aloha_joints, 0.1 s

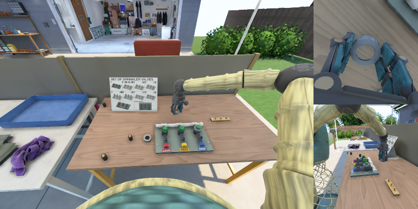R joints 110 38 56 103 -79 -66 -147, 750 -167 68, 1 0 -100, -42 91 -1, 51. Torso joints 610. Base. Head 0 41. Camera 135 -1 667, 76 -1 -65, -1 -100 0
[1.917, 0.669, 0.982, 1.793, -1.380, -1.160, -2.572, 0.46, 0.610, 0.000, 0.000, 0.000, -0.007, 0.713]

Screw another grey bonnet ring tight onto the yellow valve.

[1.967, 0.727, 0.987, 1.917, -1.387, -1.189, -2.624, 0.41, 0.610, 0.000, 0.000, 0.000, -0.007, 0.713]
